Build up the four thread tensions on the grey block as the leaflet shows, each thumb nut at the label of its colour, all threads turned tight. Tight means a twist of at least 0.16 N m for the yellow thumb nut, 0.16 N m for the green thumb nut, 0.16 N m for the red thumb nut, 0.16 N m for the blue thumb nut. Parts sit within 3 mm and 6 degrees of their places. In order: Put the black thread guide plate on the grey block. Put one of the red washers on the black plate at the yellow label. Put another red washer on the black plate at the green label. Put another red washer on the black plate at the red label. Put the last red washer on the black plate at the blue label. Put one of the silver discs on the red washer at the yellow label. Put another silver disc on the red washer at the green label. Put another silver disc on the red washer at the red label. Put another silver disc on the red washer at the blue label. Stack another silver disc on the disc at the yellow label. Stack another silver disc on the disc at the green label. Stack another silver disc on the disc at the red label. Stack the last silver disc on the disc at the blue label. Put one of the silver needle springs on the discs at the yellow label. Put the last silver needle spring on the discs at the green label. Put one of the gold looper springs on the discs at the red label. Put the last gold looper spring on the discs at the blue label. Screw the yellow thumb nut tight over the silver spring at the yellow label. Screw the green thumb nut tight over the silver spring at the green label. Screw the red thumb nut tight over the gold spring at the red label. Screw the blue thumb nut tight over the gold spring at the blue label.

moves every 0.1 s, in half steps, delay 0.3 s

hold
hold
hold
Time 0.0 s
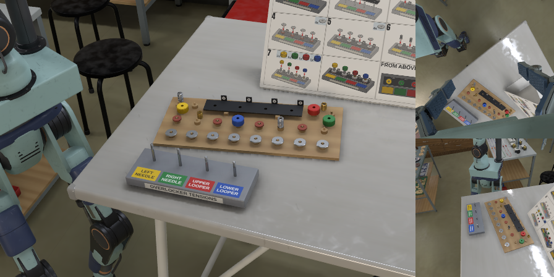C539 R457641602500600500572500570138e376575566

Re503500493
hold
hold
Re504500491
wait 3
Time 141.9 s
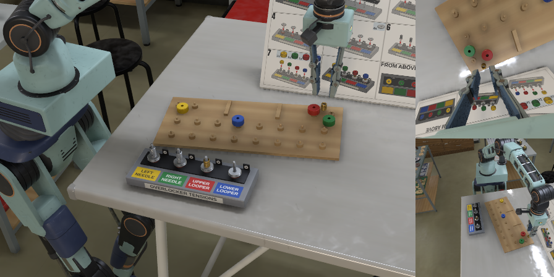C539 R550702535500600500407500538025e464618549

R499532497500502500500
R499538497
R501532498
R501526498
R501516498
R500508500
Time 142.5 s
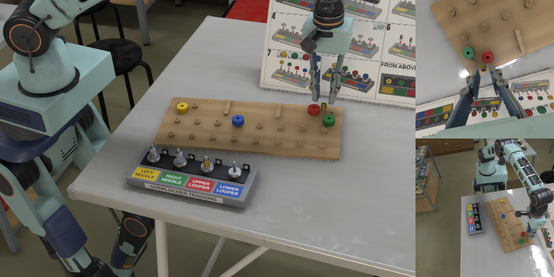C539 R550708534500600500408500539025e465619548

hold
hold
R500498500500500500483
hold
hold
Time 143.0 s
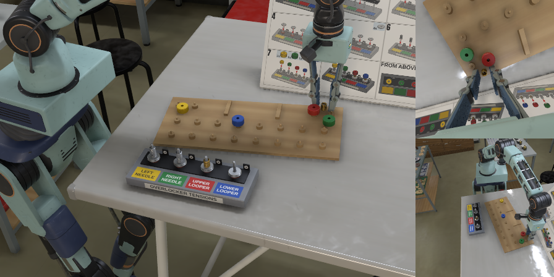C539 R550712534500600500408500539025e466620548

hold
hold
hold
R500500500500500500495
hold
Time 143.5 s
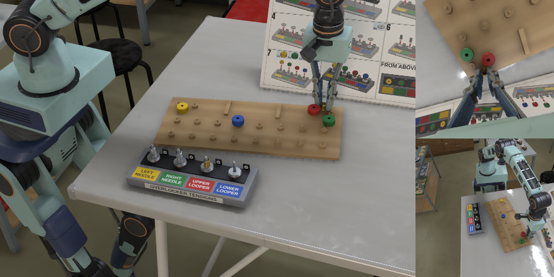C539 R550712534500600500408500539012e466620548

hold
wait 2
R500490500500500500504
R500478500
R500466500
R498460499
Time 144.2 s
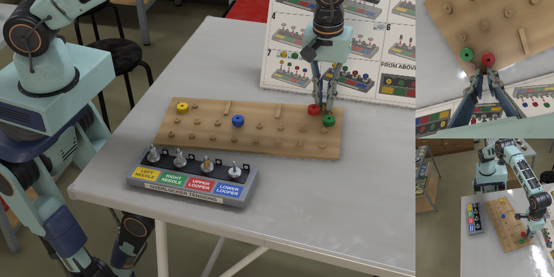C539 R550712534500600500408500539012e466620548

R490454489
R480450477500502500500
R463456461e468456492
R448466447500504500500e461448489
R435476432500506500500
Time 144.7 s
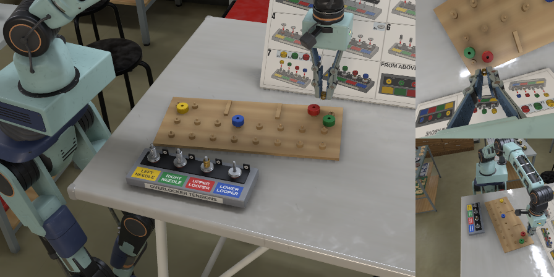C539 R549702533500600500408500539012e464617548

R429486425
R428494422501504503500
R430498423499506502500
R429500425499506502500
R425500423499506502500
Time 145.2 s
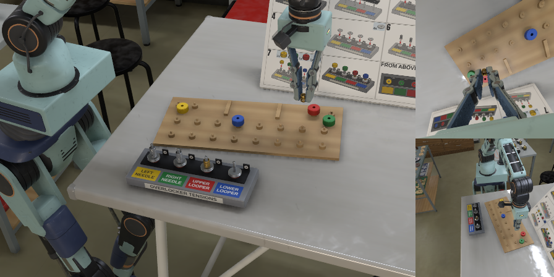C539 R536694520501600500409501542012e452603543

R428500422500506500500
R428500422500506500500
R433500427
R436500430499504502500
R448500445499504502500
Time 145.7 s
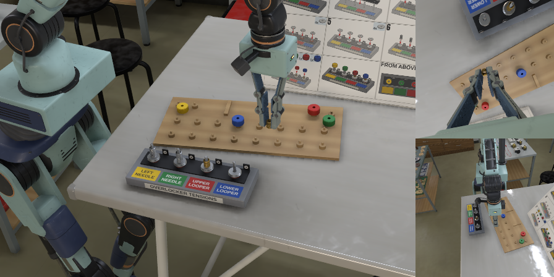C539 R514694496500600500412500547012e441595536

R462498458e488496492
R476500476499502502500e496498498
R488502488
hold
R499500497
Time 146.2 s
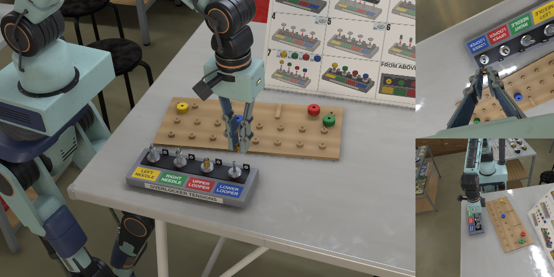C539 R499693480500600500413500550012e434592531

hold
hold
R498514499
R498526499501500498500
R500528500
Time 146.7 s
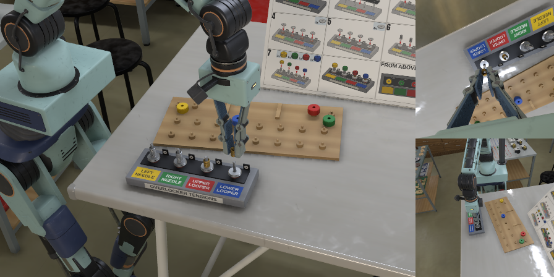C539 R497694478500600500414500550012e434592530

R500522500
R500520500
R500520500
R500518500
R500516500
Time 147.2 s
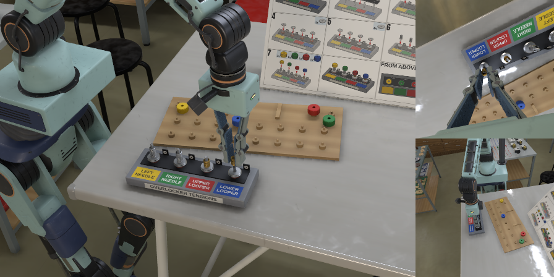C539 R497700478500600500414500550012e435593529

R500510500
R500506500
hold
hold
hold
